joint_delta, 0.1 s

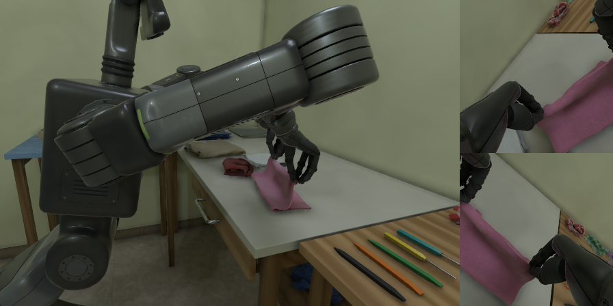R joints 126 24 -110 112 73 -71 91, 504 -38 895, -3 -1 -100, 100 3 -3, 0, tips 15 38 125, 21 50 126, 5 53 126, -13 47 121, -28 49 110. L joints 129 47 -116 112 77 -56 55, 538 169 896, -3 1 -100, -97 25 3, 0, tips 15 -42 124, 21 -48 125, 4 -53 126, -12 -47 121, -28 -49 109. Torso joints 173. Base. Camera 136 -632 1139, 27 93 -26, 96 -27 4

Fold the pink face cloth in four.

R511499505530490484529500t505534483i499481491m500490495r500500500l500500500 L512519500534485495519500t504470484i498516492m501511495r500500500l500499500
